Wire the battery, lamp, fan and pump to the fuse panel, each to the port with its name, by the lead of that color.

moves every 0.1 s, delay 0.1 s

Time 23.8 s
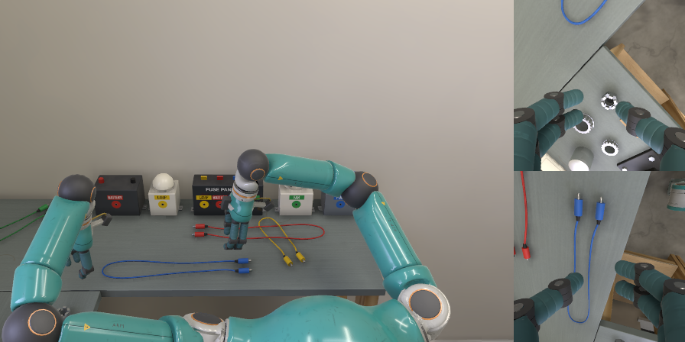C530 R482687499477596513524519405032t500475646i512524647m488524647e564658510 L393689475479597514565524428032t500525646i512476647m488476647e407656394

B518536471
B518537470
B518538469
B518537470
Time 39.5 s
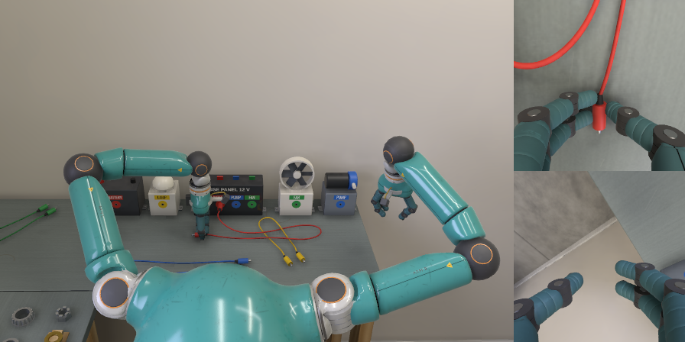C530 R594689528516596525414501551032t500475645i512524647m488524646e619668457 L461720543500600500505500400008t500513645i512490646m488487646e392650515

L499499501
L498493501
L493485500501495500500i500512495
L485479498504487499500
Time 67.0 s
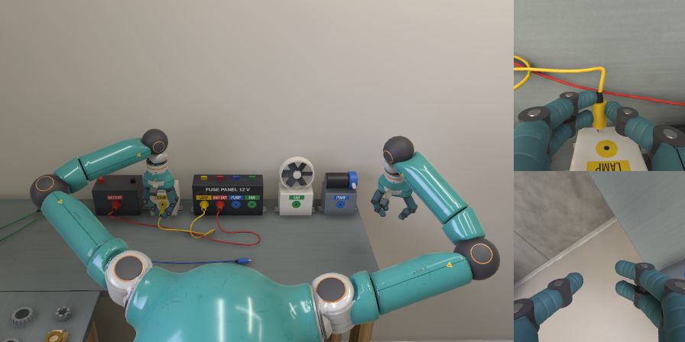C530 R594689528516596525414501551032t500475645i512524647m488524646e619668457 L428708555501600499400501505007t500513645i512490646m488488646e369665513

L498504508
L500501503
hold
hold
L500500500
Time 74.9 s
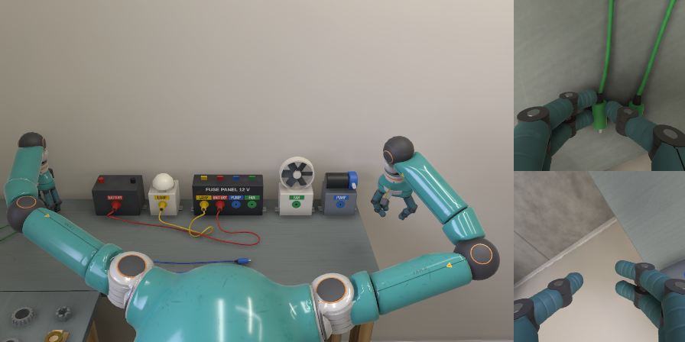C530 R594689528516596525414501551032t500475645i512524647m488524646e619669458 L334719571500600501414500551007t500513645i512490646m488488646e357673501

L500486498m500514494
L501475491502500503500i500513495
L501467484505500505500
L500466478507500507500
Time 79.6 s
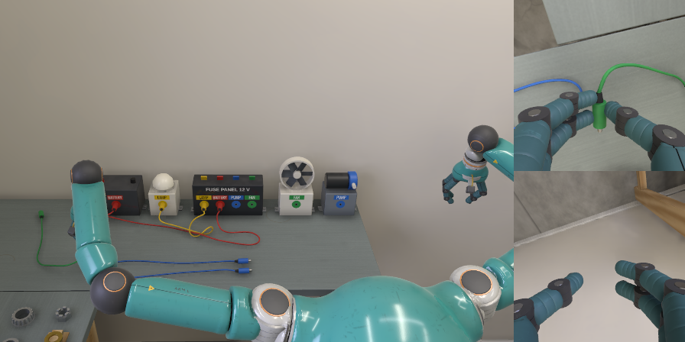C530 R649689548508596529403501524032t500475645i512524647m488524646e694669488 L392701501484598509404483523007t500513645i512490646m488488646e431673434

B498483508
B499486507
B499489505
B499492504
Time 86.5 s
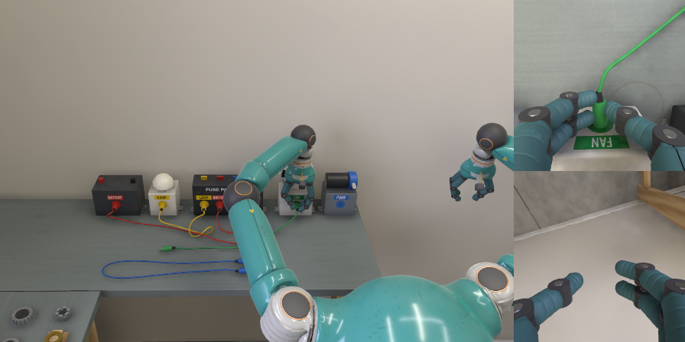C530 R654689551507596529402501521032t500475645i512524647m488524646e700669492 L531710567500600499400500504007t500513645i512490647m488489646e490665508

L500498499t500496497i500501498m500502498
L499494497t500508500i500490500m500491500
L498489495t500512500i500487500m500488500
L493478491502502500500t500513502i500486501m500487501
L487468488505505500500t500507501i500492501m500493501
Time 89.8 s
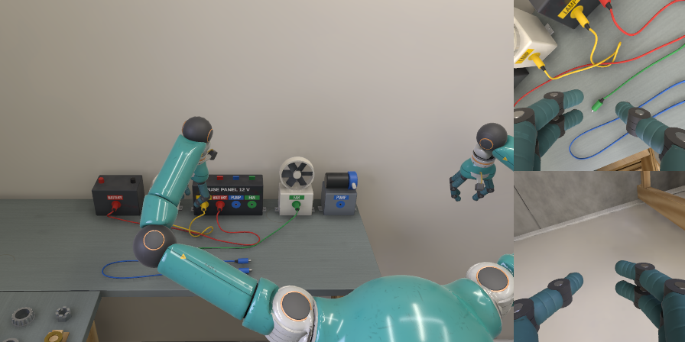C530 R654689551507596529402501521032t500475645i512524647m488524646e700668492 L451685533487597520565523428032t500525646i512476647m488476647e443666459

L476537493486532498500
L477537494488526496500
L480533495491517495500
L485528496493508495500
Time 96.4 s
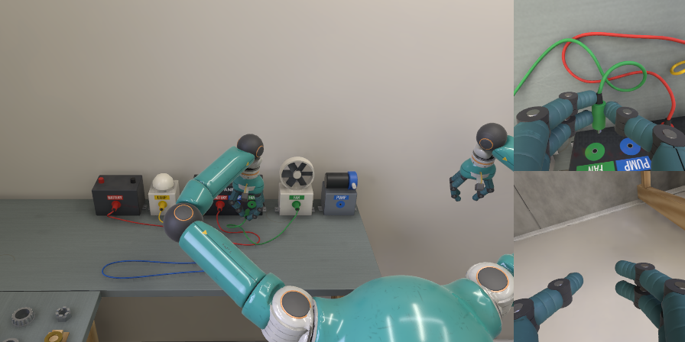C530 R654689551507596529402501521032t500475645i512524647m488524646e700669492 L493707552498600507401497513007t500513645i512490646m488487646e458666486

L505507514496497499500
L502504508
hold
L500500501
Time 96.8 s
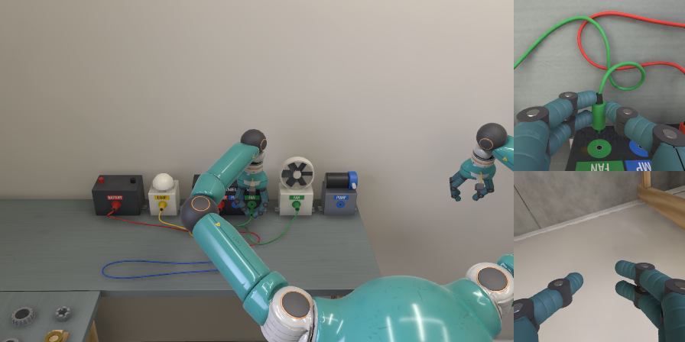C530 R654689551507596529402501521032t500475645i512524647m488524646e700669492 L496710558500600498400500505007t500513645i512490646m488487646e465667494

hold
hold
L500501506501498500500
L500501511502496500500
L500501511
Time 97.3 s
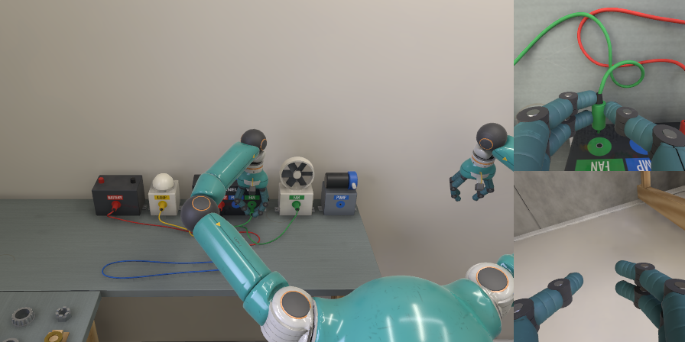C530 R654689551507596529402501521032t500475645i512524647m488524646e700669492 L496710559500600499400500504007t500513645i512490646m488487646e466667494

L500500509
L500500508
L500500508
L500500508
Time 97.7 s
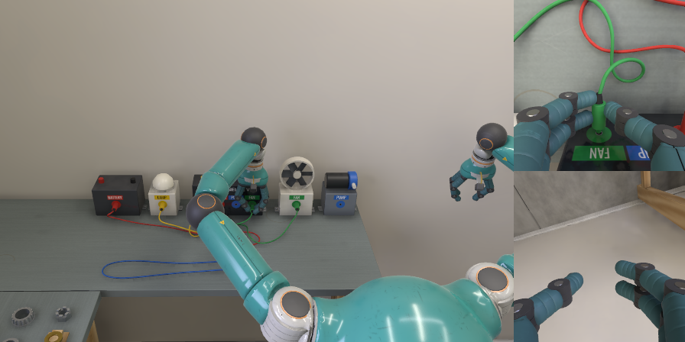C530 R654689551507596529402501521032t500475645i512524647m488524646e700669492 L496710564500600500400500502007t500513645i512490646m488487646e468667497

L500500508
L501500509
L501500510
hold
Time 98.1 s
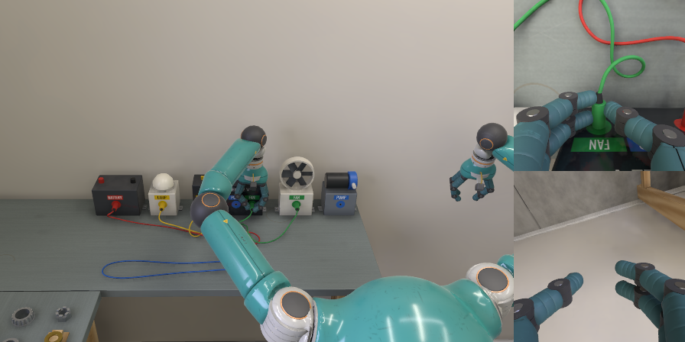C530 R654689551507595529402501521032t500475645i512524647m488524646e700669492 L496710566500600500400500502007t500513645i512490646m488487646e471667499

hold
hold
L500500502
L500500498
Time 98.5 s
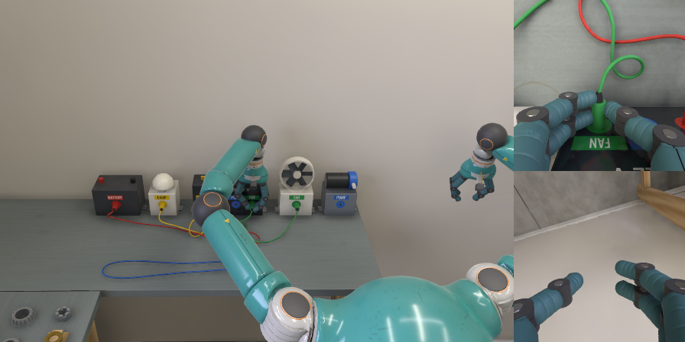C530 R654689551507595529402501521032t500475645i512524647m488524646e700669492 L496710566500600500400500502007t500513645i512490646m488487646e471667499

hold
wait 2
L500499499t500486494i500509496m500511496
L500498499t500496497i500500498m500502498
L500494496t500508500i500490500m500492500
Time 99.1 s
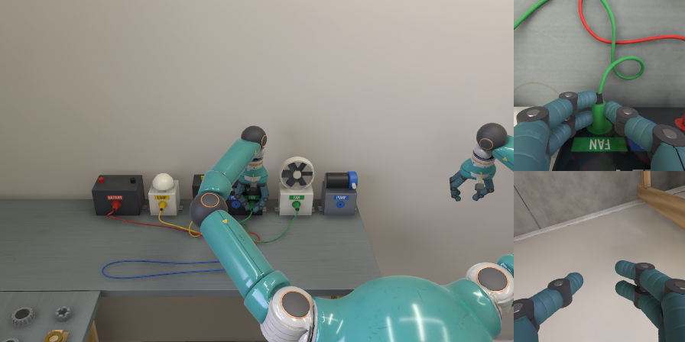C530 R654689551507596529402501521032t500475645i512524647m488524646e700669492 L496710566500600501400500502007t500513645i512490646m488487646e470667498

L500489491t500512501i500487501m500489501
L498483480502505501500t500514502i500487502m500489501
L497480470503513501500t500508501i500493501m500493501
L495483462503525501500t500503500m500498500
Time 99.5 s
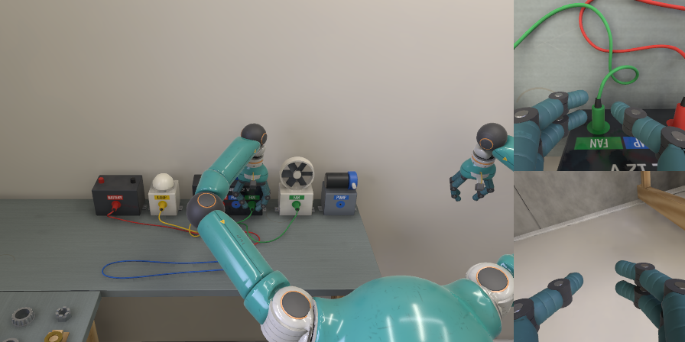C530 R654689551507596529402501521032t500475645i512524647m488524646e700669492 L495706562499600502400499505027t500523645i512479646m488478647e467665495

L494489457503537502500
L493495455501542503500t500499500e473498465
L492499455499543503500
L493503456497543503500
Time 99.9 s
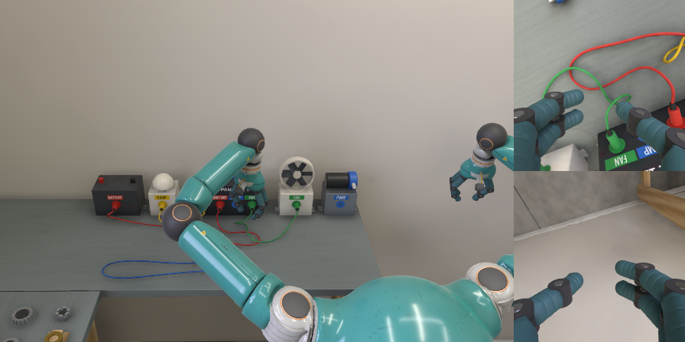C530 R654689551507596529402501521032t500475645i512524647m488524646e700669492 L493700544498600507414495551032t500526645i512476647m488476647e455664481

L493507457496543503500
L493508461495541502500
L494509468495537500500
L495510473495530499500
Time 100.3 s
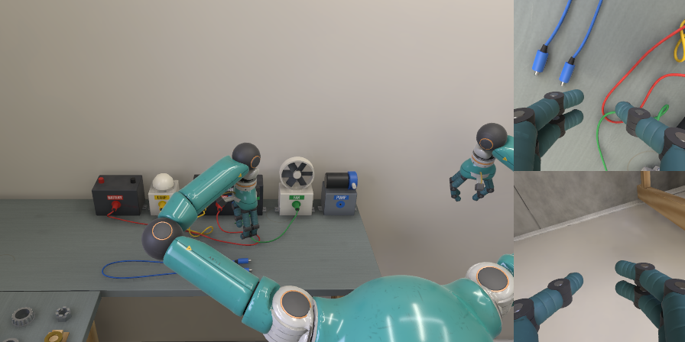C530 R654689551507596529402501521032t500475645i512524647m488524646e700669492 L490703523498600504468495595032t500525646i512476647m488476647e445667465

L496511478496522499500
L497511486497512500500
L498509492
L499506496
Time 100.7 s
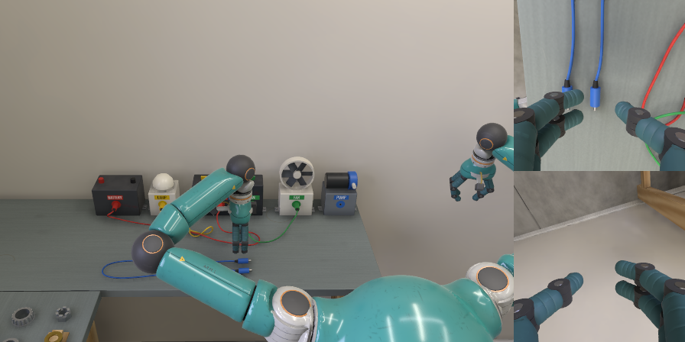C530 R654689551507596529402501521032t500475645i512524647m488524646e700669492 L488708515499600500495500600032t500525646i512476647m488476647e443669460

L500502499
hold
hold
L502509501500498500500t500497500i500503500m500503500
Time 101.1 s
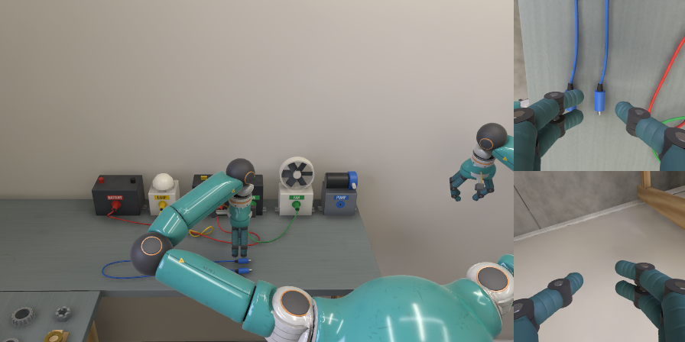C530 R654689551507596529402501521032t500475645i512524647m488524646e700669492 L488708514499600500495500600032t500525646i512476647m488476647e443669460

L504518501500497500500t500495499i500503499m500504499
L503522501500498499500t500498500i500502500m500502500
L501521501t500495498i500504499m500504499
L500516500500499500500t500501500i500500501m500500501
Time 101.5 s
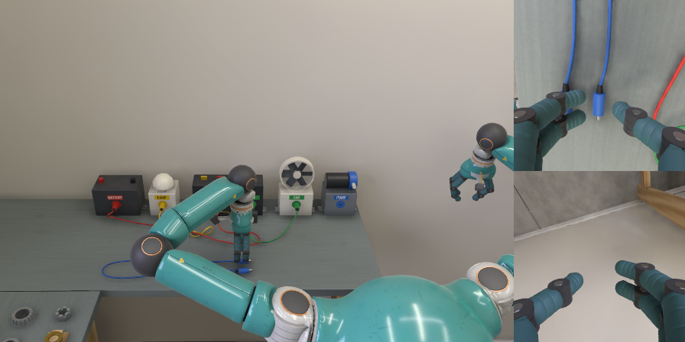C530 R654689551507596529402501521032t500475645i512524647m488524646e700669492 L489715515500600500492500600026t500521645i512479646m488479646e442671460

L500510500
Lt500502501e500496497
hold
L500502500m500499500
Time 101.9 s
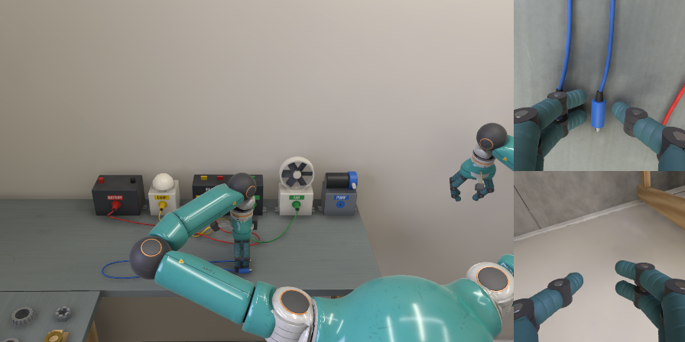C530 R654689551507596529402501521032t500475645i512524647m488524646e700669492 L489719515500600500491500600025t500522645i512479647m488480646e442671459

hold
Lt500496500i500505500m500504500
hold
Lt500495500i500506500
Lt500495500i500506500m500505500
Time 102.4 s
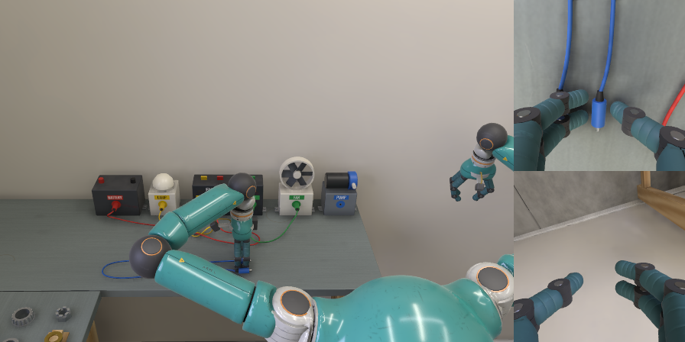C530 R654689551507596529402501521032t500475645i512524647m488524646e700669492 L489719514500600500491500600020t500519645i512482647m488482646e442670459

Lt500495500i500506500m500505500
Lt500495500i500506500
Lt500495500i500506500m500505500
Lt500499500i500501500m500501500
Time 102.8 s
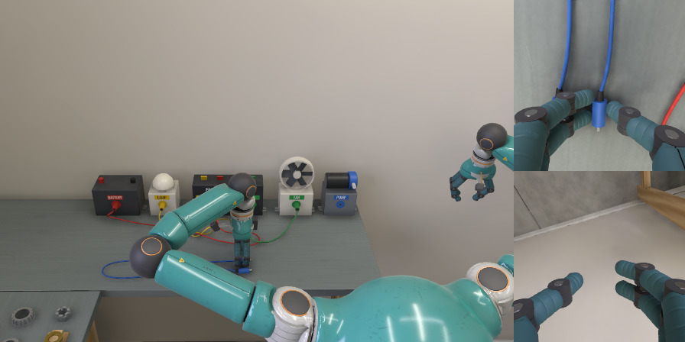C530 R654689551507596529402501521032t500475645i512524647m488524646e700669492 L489719515500600500491500600011t500515646i512487647m488486647e442670459

Lt500493497i500505497m500505498
Lt500486494i500510495m500509496
L500501500t500482491i500514493m500513494
L500496500i500513495
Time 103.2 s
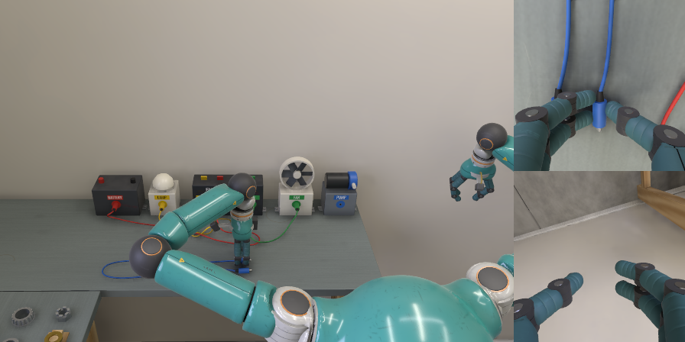C530 R654689551507596529402501521032t500475645i512524647m488524646e700669492 L489719515500600500491500600009t500514645i512489646m488487646e442670459

L499488502500499500500t500483492i500513495m500513495
L498479509501492500500t500489495i500509497m500509497
L497474516502483501500
L497477523503471501500
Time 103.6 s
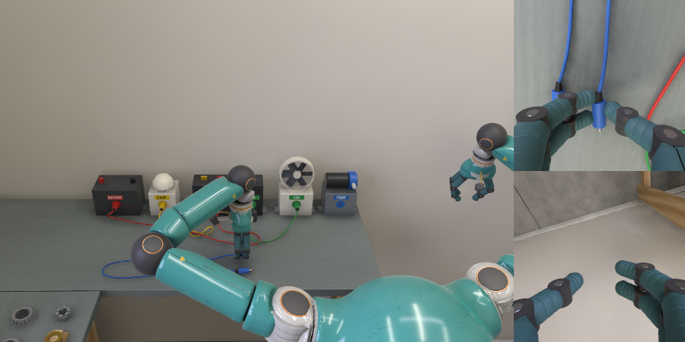C530 R654689551507596529402501521032t500475645i512524647m488524646e700669492 L489713517500600501483499598008t500513645i512489646m488487646e443669460

L496483527504461500500
L495488532503457499500
L494491535502457499500t500488495i500510496
L495496537502457499500t500489496
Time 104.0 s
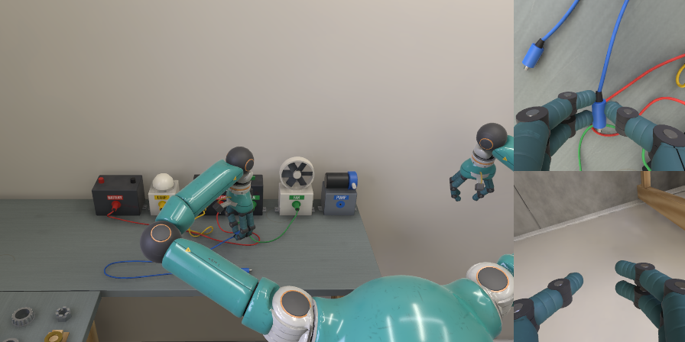C530 R654689551507596529402501521032t500475645i512524647m488524646e700669492 L487706530499600504432497573008t500513645i512489646m488487646e446668468

L495499539501457499500e516495526
L495502538499461499500t500487494i500511496m500510496
L496504537498466499500t500485493i500512495m500511495
L497508534498478499500t500483492i500513495m500512495
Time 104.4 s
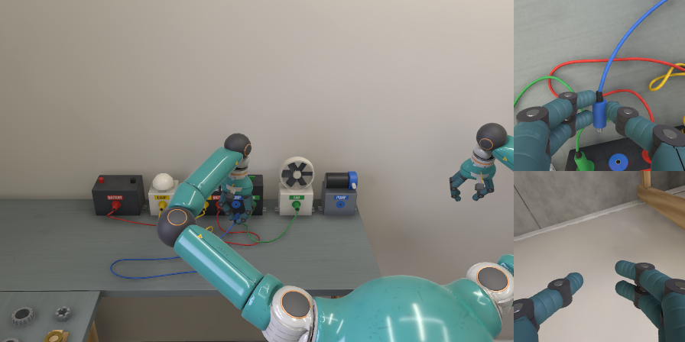C530 R654689551507596529402501521032t500475645i512524647m488524646e700669492 L484706547499600502402499521008t500513645i512489646m488488646e453666480

L498509530498489499500
L499507521499496500500t500486494i500511496m500510496
L500505512t500489495i500509497m500508497
L500502505
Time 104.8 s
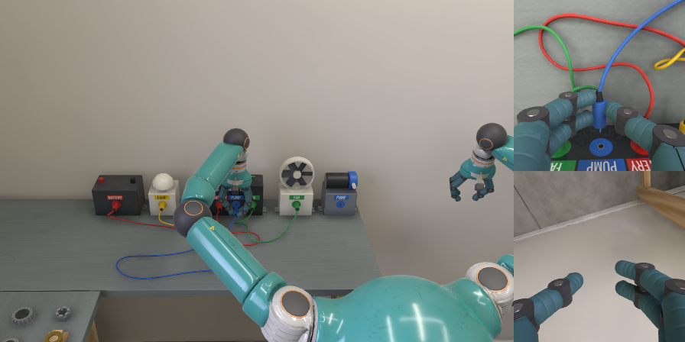C530 R654689551507596529402501521032t500475645i512524647m488524646e700669492 L484709558500600498400500505008t500513645i512489646m488488646e461668490

hold
Li500509496
L500500500
L500500501
L499501506498499500500
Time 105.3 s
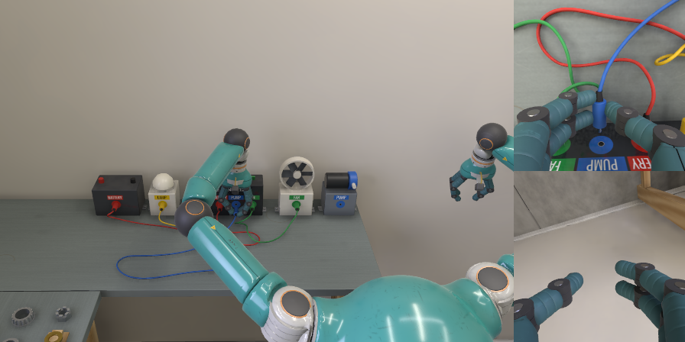C530 R654689551507596529402501521032t500475645i512524647m488524646e700669492 L484710559500600499400500505008t500513645i512489646m488488646e462668491

L499502511497499500500
L500502511
L500501508499500500500
L500500507
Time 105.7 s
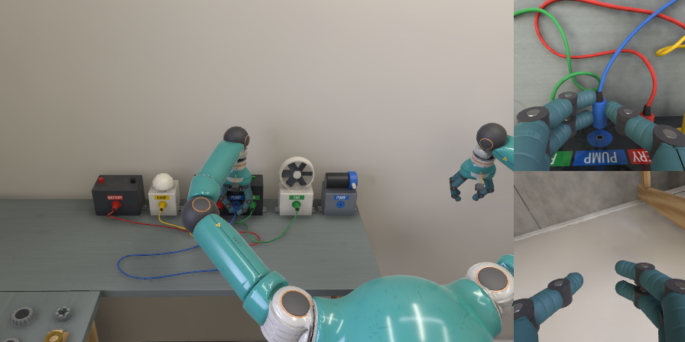C530 R654689551507596529402501521032t500475645i512524647m488524646e700669492 L483710563500600496400500504008t500513645i512489646m488488646e466668495

L501500508
L501500508
L501500509t500487494i500510496m500510496
L501500511t500485493i500512495m500511496
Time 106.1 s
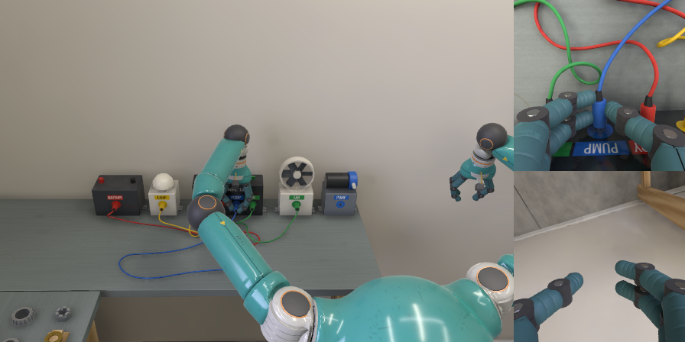C530 R654689551507595529402501521032t500475645i512524647m488524646e700669492 L483710565500600495400500504008t500513645i512489646m488488646e470669498

L501500511t500483492i500514494m500512495
L501500510
Lm500512495
hold
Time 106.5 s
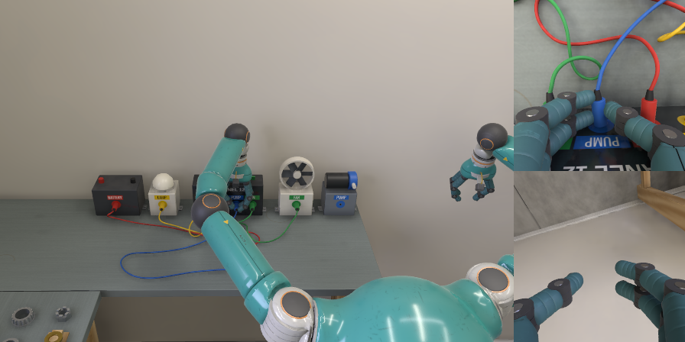C530 R654689550507595529402501521032t500475645i512524647m488524646e700669492 L483710566500600495400500505007t500513645i512488647m488488646e471669499

hold
L500501503
L500501498
L500500498
